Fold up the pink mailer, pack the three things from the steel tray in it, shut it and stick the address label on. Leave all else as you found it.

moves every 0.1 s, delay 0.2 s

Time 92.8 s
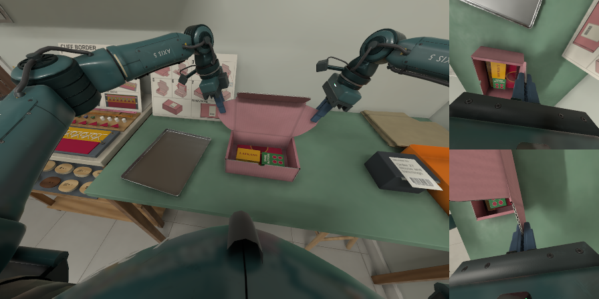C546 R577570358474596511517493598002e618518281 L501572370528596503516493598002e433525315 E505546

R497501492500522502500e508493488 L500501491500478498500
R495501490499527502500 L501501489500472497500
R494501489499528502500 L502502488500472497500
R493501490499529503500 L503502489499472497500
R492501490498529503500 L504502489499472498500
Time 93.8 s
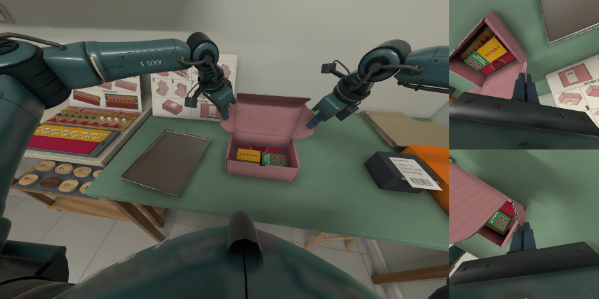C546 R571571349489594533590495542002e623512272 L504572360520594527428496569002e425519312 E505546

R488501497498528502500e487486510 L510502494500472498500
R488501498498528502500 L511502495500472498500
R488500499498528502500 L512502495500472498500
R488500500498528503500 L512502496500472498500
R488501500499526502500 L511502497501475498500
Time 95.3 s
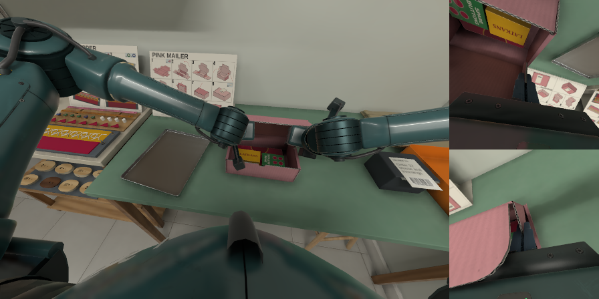C546 R561580340516565575596507473002e617512279 L510581348509564576400507506002e437516314 E505546

hold
hold
R498501501498499500520
hold
hold
hold
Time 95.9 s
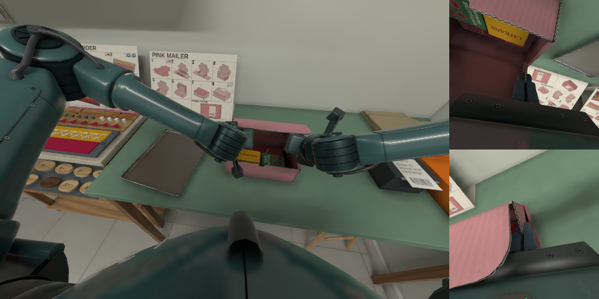C546 R561581340516563576596507474016e617513280 L510582348509562578400507506002e437517315 E505546

R501500500500500500500
hold
R498505490496500501500
R495515472489499502500e505509497
R504517466484497507500e521513477
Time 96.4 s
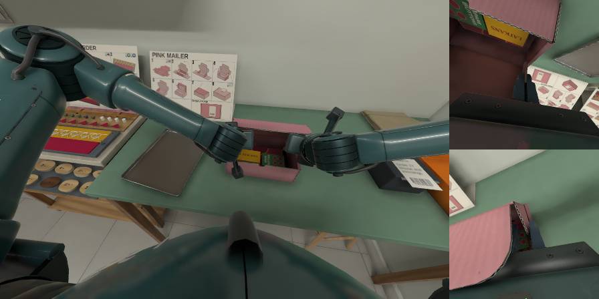C546 R561582338516565575596507474022e618513280 L510582348509562578400507506002e437517315 E505546

R522510476481496515500e541514445
R536500490481495522500e546515423
R540489504485494525500e535524427
R539480516488494525510e521527448
R530475530485492520500e505512491
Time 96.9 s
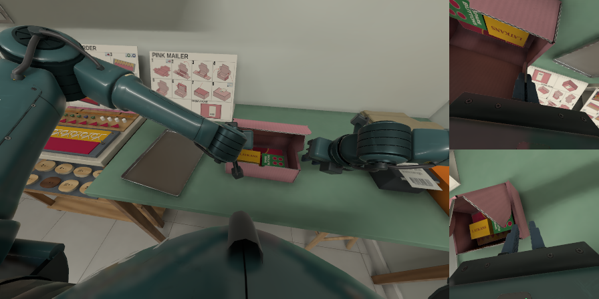C546 R575584330485586549593530477024e635522253 L510582348510562578400507506002e437517315 E505546

R515472541482489514514
R498473544480487508500
R490476541480488504500
R478481536480490498509
R462489528480492489500
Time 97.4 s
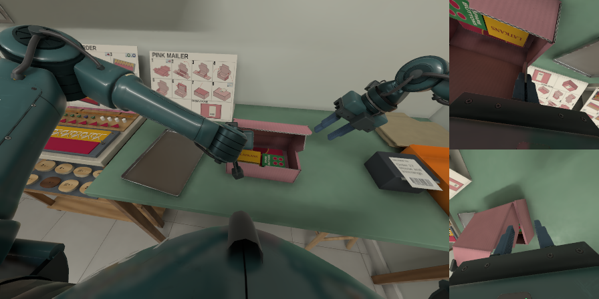C546 R578570349462592512590540482046e628520269 L510582348510562578400507506002e437517315 E505546

R449497522482494483505
R445504517485495481500
R444511513489497482500
R444517508494499484500
R456523503498500489500 L500506500502500500500
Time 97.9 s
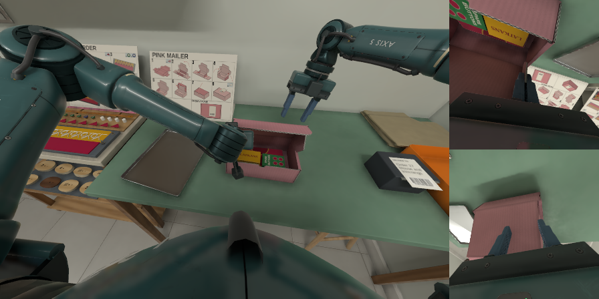C546 R553570358487598484598510484056e592514299 L510582348510562578400507507002e437517315 E505546

R477527499500500495500e480506508 L499511498508500499500
R495527497 L499515497513500498500
R501522497 L499517496515500497500
R500515499 L500515497512500497520e514516504
R500507500 L500509499505500499500e510508501
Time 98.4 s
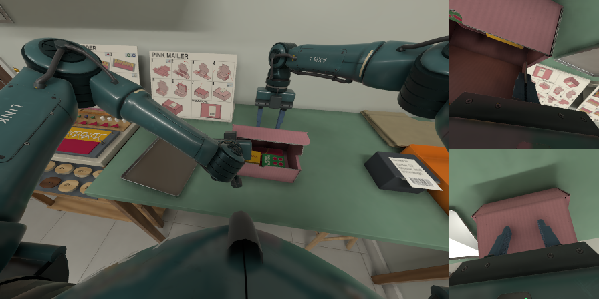C546 R541582358497598482599500484056e581518304 L509586346511545589401509508002e442523316 E505546

R500502500 L500502500501500500500
hold
L499495489499500501500
L498486467499502502500
L503482451499508507500e512487498
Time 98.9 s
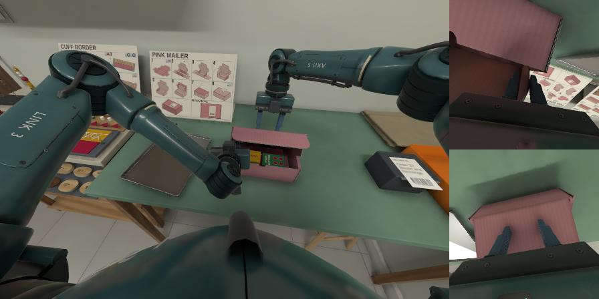C546 R541584358497598482599500484056e581518304 L509588344512541591401509509022e444525317 E505546

L513485449498517515500e519478496
L522486455496524521494e518470493
L523485466495526523500e509464490
L522483474495528524483
L520482480495529525500
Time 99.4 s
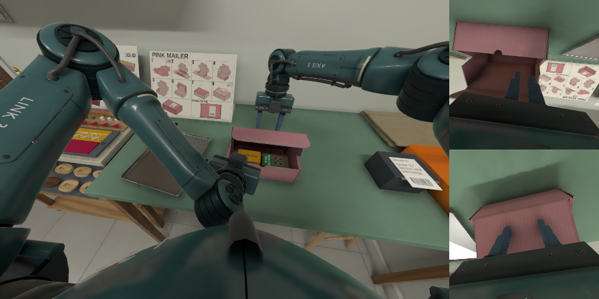C546 R541584358497598483599500484056e581519304 L517579321527551582409485539016e450512314 E505546

L517480487495528525500
L514478494495528524508
L513477498495528524500
L513477501495528524500
L515480507495528523494
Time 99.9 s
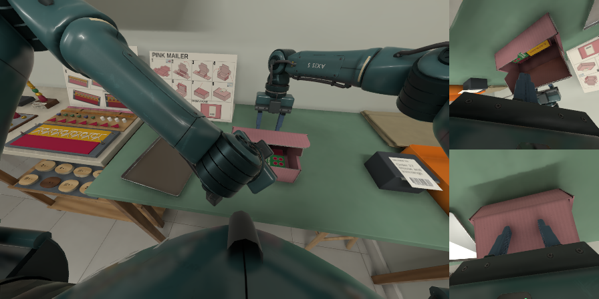C546 R541584358497598483599500484056e581519304 L527567315536575556460458582006e444493305 E505546

L516486517495528523500
L514492519496522519500
L508497511498512510500
hold
hold
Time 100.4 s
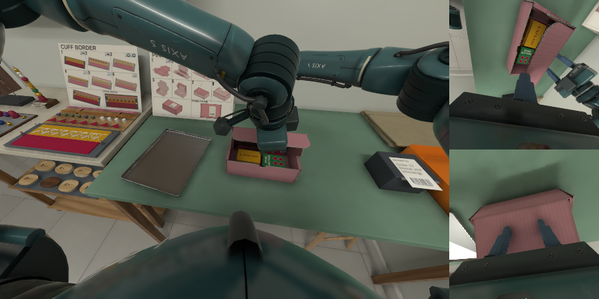C546 R541584358497598482599500484056e581518304 L533561321528588538504459591000e446491303 E505546

hold
hold
L503510502
L506519504
L505524505e510508505
L502524505e508507504
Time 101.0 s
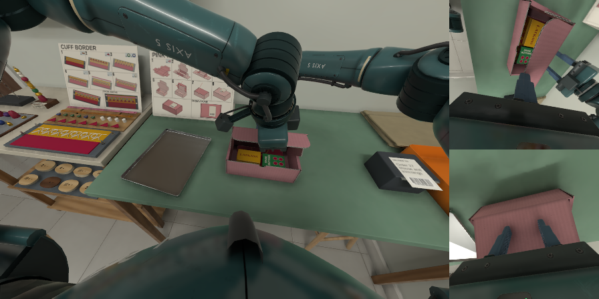C546 R541584358497598483599500484056e581519304 L533564321528588538505459591000e448492305 E505546

L501524506
L501524508
R500503498 L501523511
L502521514
R500503498 L503520516
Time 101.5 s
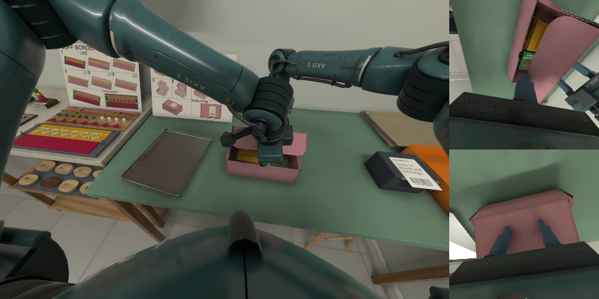C546 R541584358497598483599500484056e581518304 L535576324528588538505459591000e451498308 E505546

R500504497 L503518516
L502511511
hold
R500502499
hold
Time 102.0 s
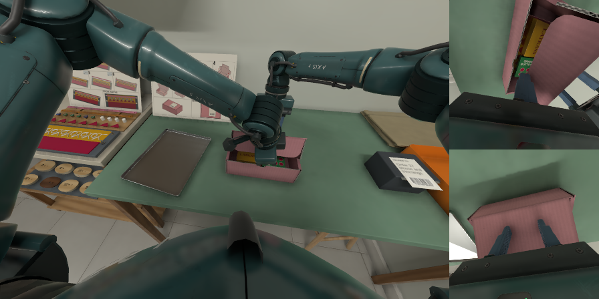C546 R541585357497598483599500484056e582518303 L536584330528588538505459591000e453503310 E505546

L500502500
R500505497 L500508500
R499508495 L500515498
R499511493 L499517496
R499513493 L499515492
R499512494 L497507485e503497499
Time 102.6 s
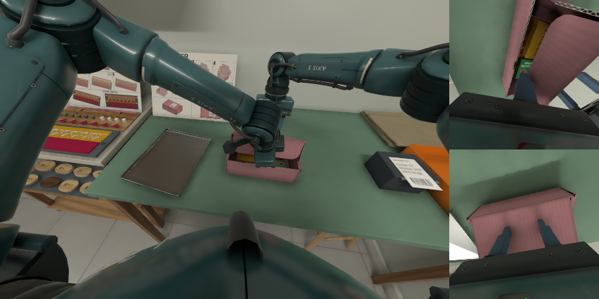C546 R541586356497599483599500484056e583519303 L535589329528588538505459591000e454505311 E505546

R499510495 L495498479500499500512e501490496
R500510496 L490491485500498498500
R500510497 L485489494499497496506
R500511498 L482489500499495495500
R500511498 L482489501499495495504
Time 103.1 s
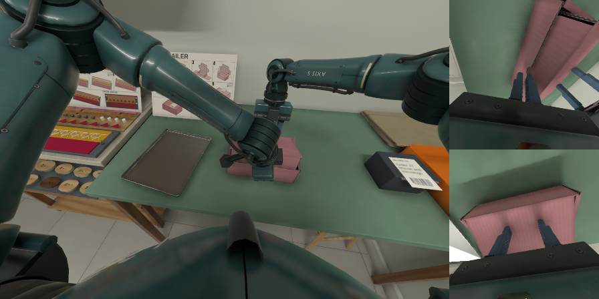C546 R540590354497598483599500484056e584520303 L531589323530587539501459591008e451503310 E505546

R500511498 L483488501500496496500
R501510498 L483488503498495497504
R503497498 L485489507494494501500
R506484498 L486489510489494505504
R507473499 L488488512486494507500
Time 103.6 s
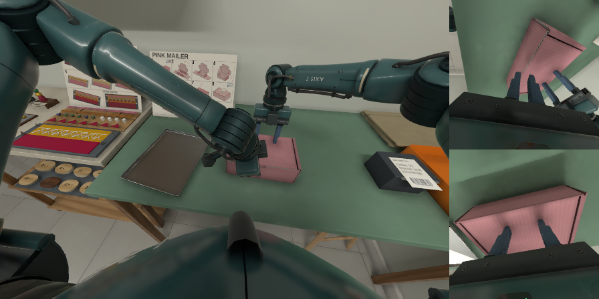C546 R541592354497599483599500484056e585521303 L523583323532586539491462592016e439500309 E505546

R507471499 L488488510486494507500e496497498
R504482500 L493493506490496504500e499498499
R501494500 L498498502
hold
R500500500
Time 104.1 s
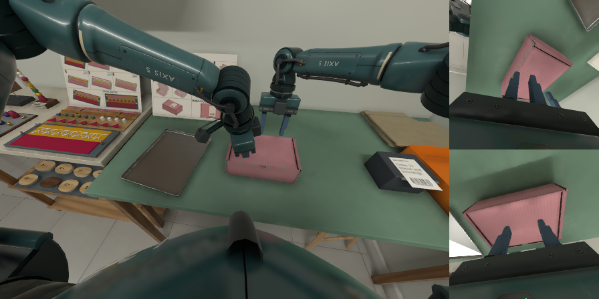C546 R543582353497598483599500484056e587516301 L518578328521595523485480597020e437499308 E505546

B500500499
L500500500 B497499491
B493499476
B488499458
B484499444
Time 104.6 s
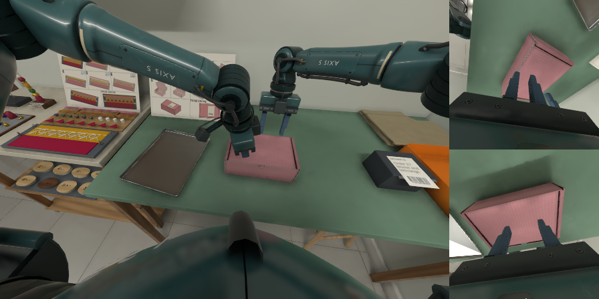C546 R543582353497598482599500484056e587516301 L518578328521595523485480597020e437499307 E505546

B481498435
B480498432
B481499433
B483499440
B486499450
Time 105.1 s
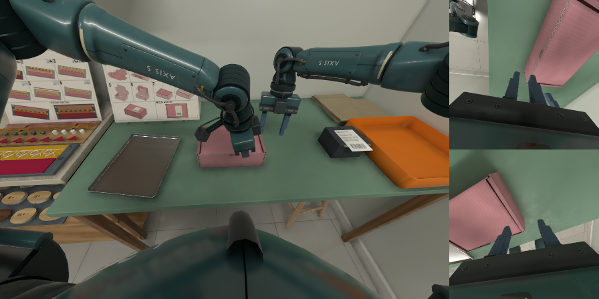C546 R543582353497598483599501484056e585516304 L517578328521595523485480597020e435499307 E505546

B491499466
B496500484
hold
hold
hold
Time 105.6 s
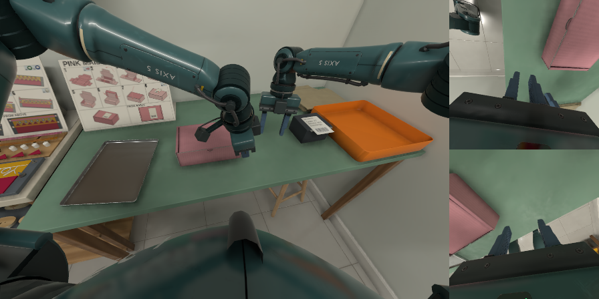C546 R543582353497598483599501484056e587516301 L518578328521595523485480597020e437499308 E505546

hold
hold
hold
R521493501507509508496 L480500516498493501500
R541486501514519517491 L459501533496487503500
R551482502517523521500 L451501540495484503500
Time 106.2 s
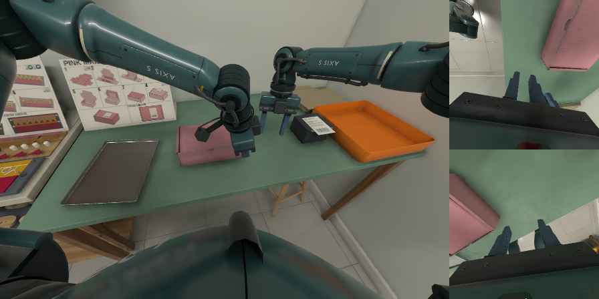C546 R546581353492599486598505479052e592515299 L515578330520595523482481596020e435499307 E505546

R550484502517523520495 L451502539495484504506
R550488502517523520500 L450502539495484504500
R550493502517523521496 L450501539496484504504e483505496
R551500502517523520500 L451501539496483504500e487505497
R550505502517523520495 L451501540496483504500e491508500
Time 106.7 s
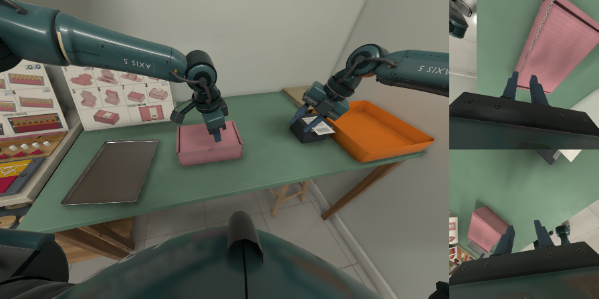C546 R571574355461589523576545453038e626521271 L490579348509598518458488590026e421504306 E505546

R550511502517523521500 L450501541495484504500e494510502
R549514503517522520495 L454501537496486503500e498509503
R546516502515521518500 L471501523498491502500
R540514502513519516500 L490501508499496501500
R534512501511515512500
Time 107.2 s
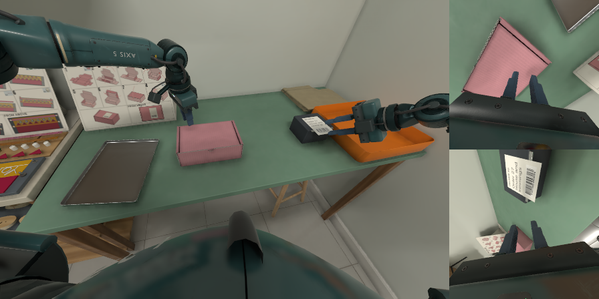C546 R599579356452555568526583451028e638534246 L464580368499599510435491575024e418508306 E505546

R520507501506508506500
L500500500
hold
hold
hold
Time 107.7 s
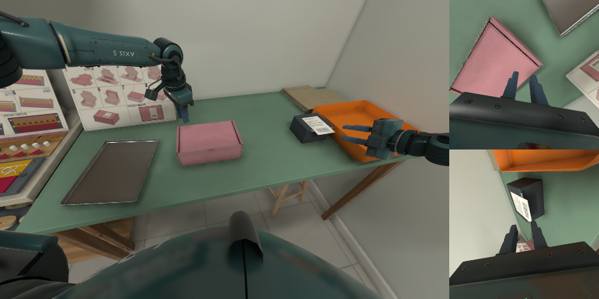C546 R608582357456542579510590457028e639538241 L464580368498599510434491575024e419508307 E505546

hold
R499501500
hold
R499500500
hold
hold
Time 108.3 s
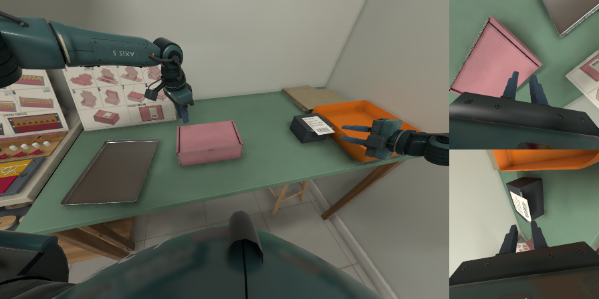C546 R607583357456543579510590457028e638538241 L464580368498599510434491575024e419508307 E505546

R499510505504500501500
R498519511508500502500
R496522516508500502500
R494516519508500501500
R490509522506500501500
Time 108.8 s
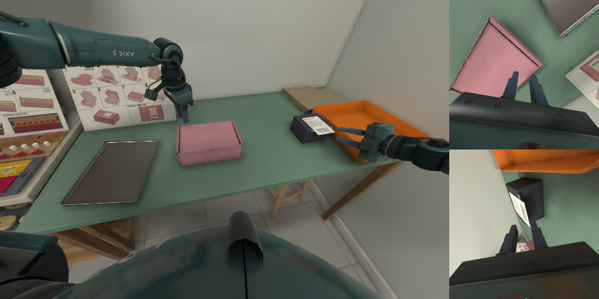C546 R606589362455533583508594466028e637543245 L464580368498599510434491575024e418508307 E505546

R489504522504501501500
R492500515
hold
hold
R500500499500500499472
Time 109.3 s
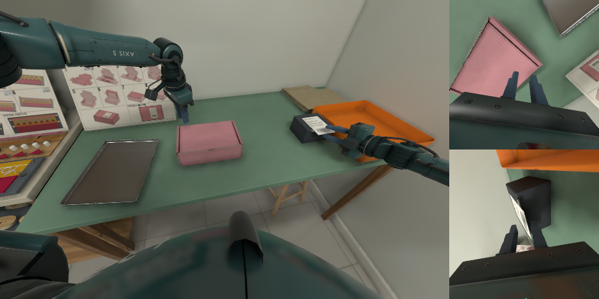C546 R602591369455529585506596471028e635549252 L464580368498599510434491575024e419508307 E505546

R500500500
hold
hold
hold
hold
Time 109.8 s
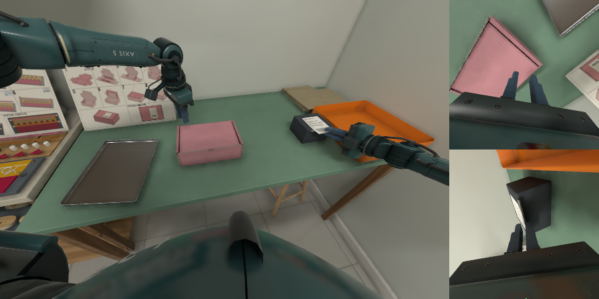C546 R602591369455529585507595471001e635549252 L464580368498599510434491575024e419508307 E505546

R500502499
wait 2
R502489496502500501500
R503477493505500501500
R505468490507500501500
R504470491508499502500
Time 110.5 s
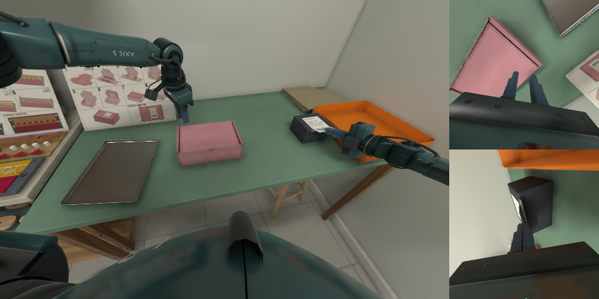C546 R603586368455525586506597475000e636548249 L464580368498599510434491575024e419508307 E505546

R503481495506499502500
hold
hold
hold
R473496498
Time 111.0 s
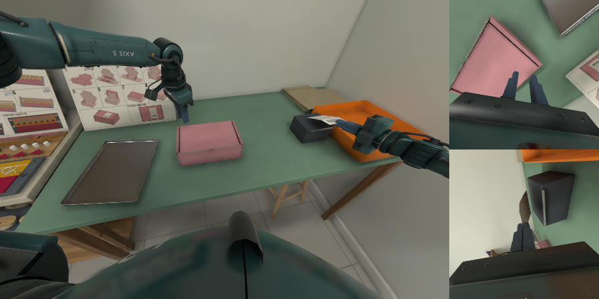C546 R604578365454517587504598483000e637548245 L464580368498599510434491575024e419508307 E505546

R447493495501501500500
R433491493
R435491493
R436490494
R436491494e488524520
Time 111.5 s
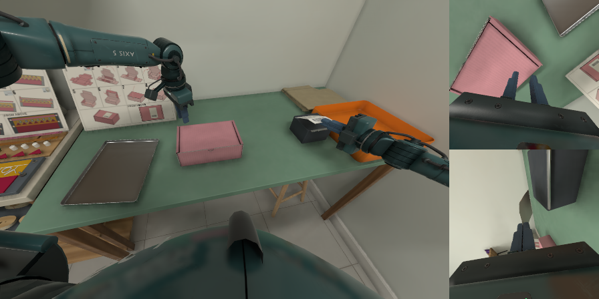C546 R583575363455516588504599484000e635552247 L464580368498599510434491575024e419508307 E505546

R435492494501500500500e483530524
R435496493
R435496494501501500500
R435499494
R435501494
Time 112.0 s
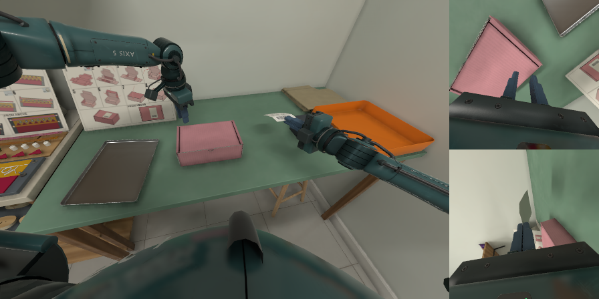C546 R549571360455515588504599484000e625567260 L464580368498599510434491575024e419508307 E505546

R435503493501500500500
R435503493
R435504494
R435505494501501501500
R440505494e446517519
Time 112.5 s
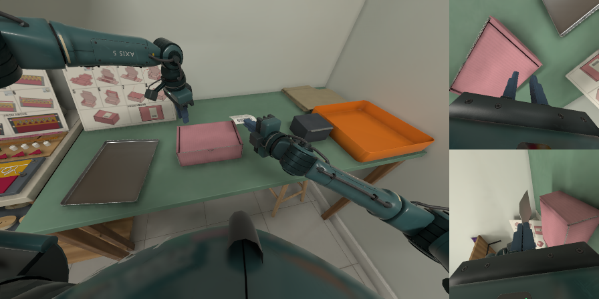C546 R514572356456514589504599486000e601583277 L464580368498599510434491575024e419508307 E505546

R462503496e466508512
R486500499
hold
hold
hold
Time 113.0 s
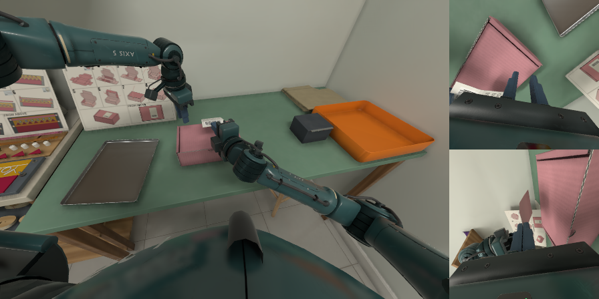C546 R494573354457513589503599486000e585588282 L464580368498599510434491575024e419508307 E505546

hold
R501500500
hold
R501500500
hold
hold
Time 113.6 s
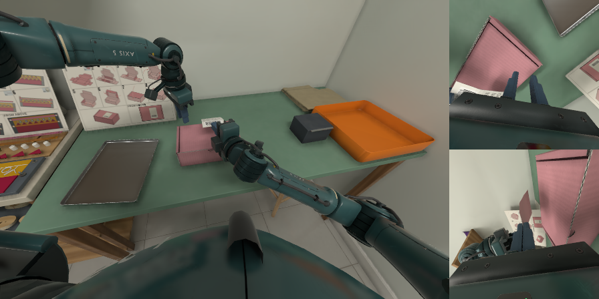C546 R494573354457513589503599486000e586588281 L464580368498599510434491575024e419508307 E505546

hold
R500508501498500499500 L514502503498495499497
R499515503495500499500 L528504505496489499500
R500519503493500499500 L535506507495486499500
R500518501492500498500 L534506507495486498500
R500517499491500498500 L532509506496489498500
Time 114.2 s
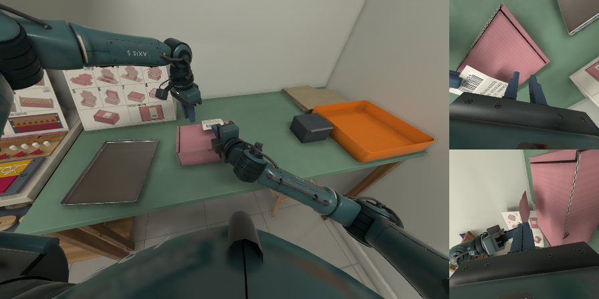C546 R494578355457519588504598480000e586588281 L473581370498600505425495566021e428510311 E505546

R500516499491500498500 L531513505497492499500
R500515498491500498500 L528519504499495499500
R500513498491500498500 L524522503
R500508499 L514522502500500500500
L505520501
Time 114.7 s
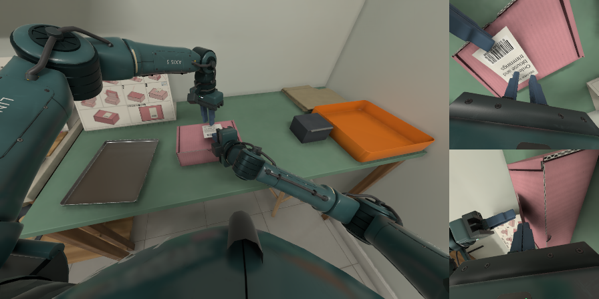C546 R494587354458535584507593465000e585587283 L488589373500600500417500555021e443518315 E505546

L500513501
hold
hold
L499505500
R500499499500500500512
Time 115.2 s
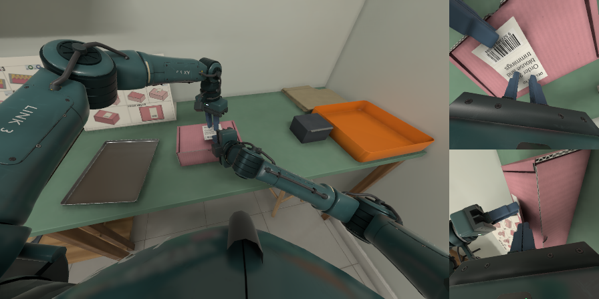C546 R494588355458536583507593463000e585587283 L490594373500600500417500555022e445521316 E505546

hold
hold
hold
R502499498
R509495492500502500500
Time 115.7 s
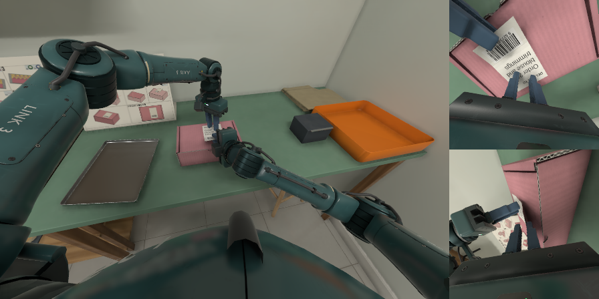C546 R494587354458536583507593464012e585587283 L490594374500600500417500555021e445521316 E505546

R517490486500504500500
R524489493500509500500
R527490506499513499500 L499504500
R529490511499516499500 L499498498
R531489510500517500500 L500491496
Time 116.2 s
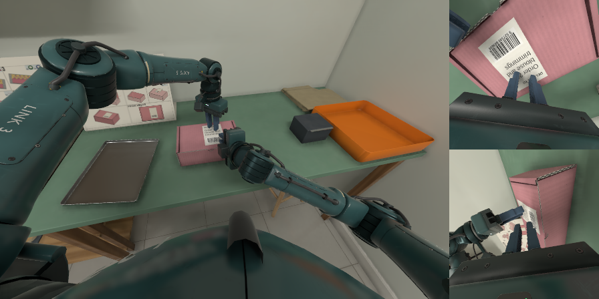C546 R503583352468537587503593463012e588587281 L490594374500600500417500555021e445521316 E505546

R533488508500517500500 L501490490
R533488507500516500500 L502494485
R533488508501517500500 L503499482
R533489508500517500500 L503503483e493490497
R533488508500517500500 L502509489
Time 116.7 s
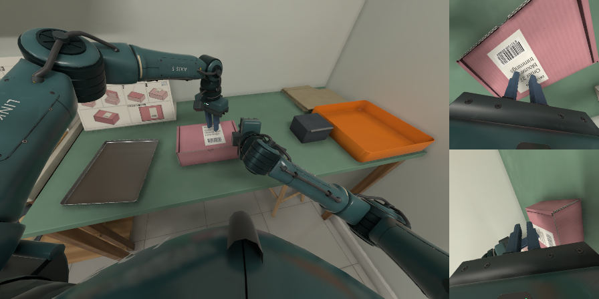C546 R522576356498536593491593464012e588587282 L491591367500600500417500556021e441517315 E505546

R531489507500516500500 L501512494
R519493505500510499500 L501504494
R507497502500504499500 L501491491
L502490484
L503496480
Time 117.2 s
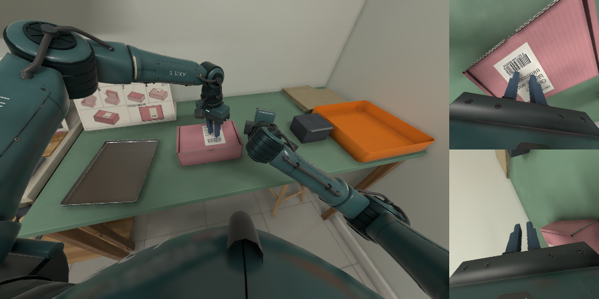C546 R532572359516537592485593466012e587585283 L492592362500600500417500555021e439515314 E505546

L503507483
L502512489
L498494495
L491471499
L479463500
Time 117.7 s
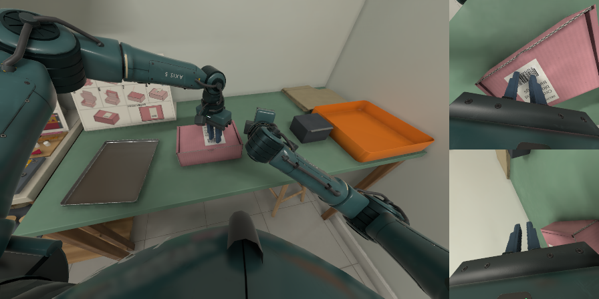C546 R532573359516537592485593466012e587585283 L493593355500600500417500556021e437512313 E505546

L467470499
L460477500
L458479500
L458479500e470490484
L461481500
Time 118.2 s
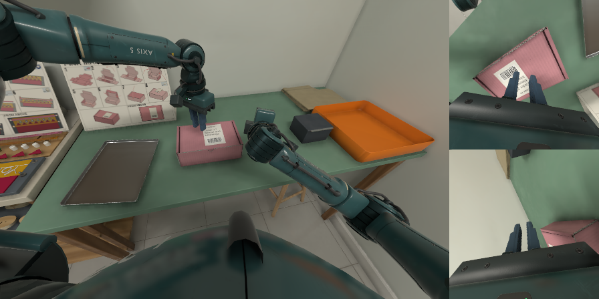C546 R532572359515537592485593466012e587585283 L476577355500600500417500556021e422505306 E505546

L476488500
L491496500
hold
hold
hold
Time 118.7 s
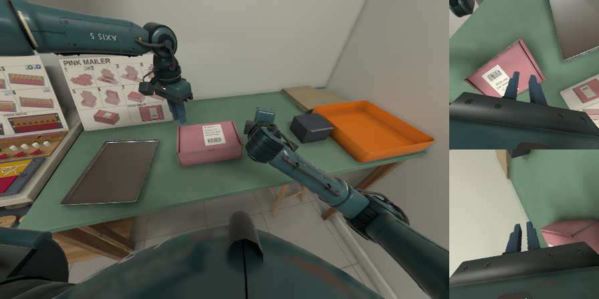C546 R532573359515537592485593466012e587585283 L465572355500600500417500556021e414503302 E505546

hold
L499501500
hold
hold
hold
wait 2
